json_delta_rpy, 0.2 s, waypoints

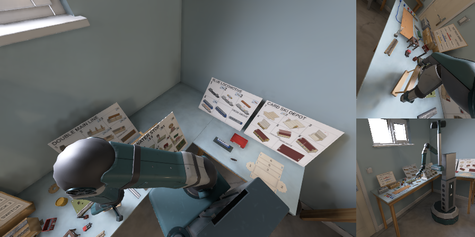R 235 426 70, 13 -3 -99, 23 97 0, 62, tips 15 -5 124, 15 101 125, 6 43 74. Base. Camera 4 133 858, 53 -34 -78, -54 -84 0

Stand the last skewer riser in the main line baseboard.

{"arm": {"position": {"x": 0.0, "y": 0.1, "z": 0.5}, "grip": 0.47, "thumb": {"thumb_x": 0.5, "thumb_y": 19.1, "thumb_z": 2.1}, "index": {"index_x": 0.5, "index_y": -20.1, "index_z": 3.1}, "middle": {"middle_x": 0.0, "middle_y": 0.0, "middle_z": -3.0}}}
